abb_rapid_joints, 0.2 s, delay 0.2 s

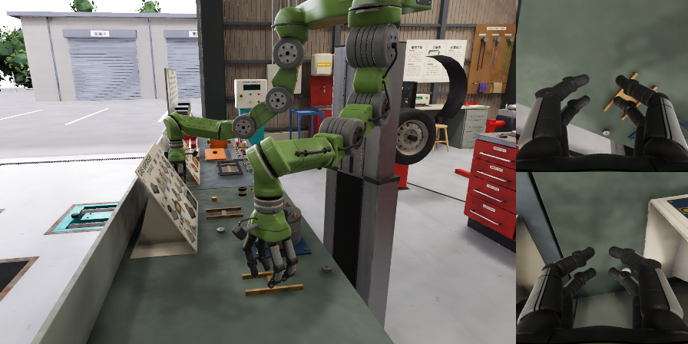R joints 42 12 28 57 141 124 33, 446 -497 67, 3 8 -100, 45 89 8, 20, tips 19 -18 147, 18 18 147, -18 18 147, -18 -18 147. L joints 20 -3 61 38 140 119 -140, 514 352 101, -1 0 -100, 18 -98 0, 37, tips 19 27 146, 18 -26 147, -18 -26 147, -18 27 146. Torso joints 848. Base. Camera 863 918 519, -48 -83 -28, -87 50 -1
T_ROB_R: MoveAbsJ [41.6,12.1,28.2,57.4,141.4,123.6,33.0], vmax, fine, tool0;
T_ROB_R: g_MoveTo 19.7;
T_ROB_R: Set_thumb [18.6,-17.7,146.6];
T_ROB_R: Set_index [18.4,18.0,147.1];
T_ROB_R: Set_middle [-18.4,17.7,146.9];
T_ROB_R: Set_ring [-18.4,-17.7,146.9];
T_ROB_L: MoveAbsJ [19.9,-2.7,60.5,38.1,140.0,118.5,-139.7], vmax, fine, tool0;
T_ROB_L: g_MoveTo 37.2;
T_ROB_L: Set_thumb [18.6,27.0,146.4];
T_ROB_L: Set_index [18.4,-26.3,146.7];
T_ROB_L: Set_middle [-18.4,-26.5,146.5];
T_ROB_L: Set_ring [-18.4,26.7,146.3];
Set_torso [847.5];
Set_base [0.0,0.0,0.0];

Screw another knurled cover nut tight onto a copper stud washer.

T_ROB_R: MoveAbsJ [34.2,25.5,17.2,48.2,148.5,111.1,48.8], vmax, fine, tool0;
T_ROB_R: g_MoveTo 20.3;
T_ROB_R: Set_index [18.4,19.0,147.0];
T_ROB_R: Set_middle [-18.4,17.9,147.3];
T_ROB_R: Set_ring [-18.4,-17.7,147.2];
T_ROB_L: MoveAbsJ [19.9,-3.0,60.8,38.3,139.9,118.7,-139.8], vmax, fine, tool0;
T_ROB_L: g_MoveTo 37.5;
T_ROB_L: Set_thumb [18.7,26.8,146.4];
T_ROB_L: Set_index [18.4,-26.9,146.5];
T_ROB_L: Set_middle [-18.4,-26.6,146.5];
T_ROB_L: Set_ring [-18.4,26.8,146.2];
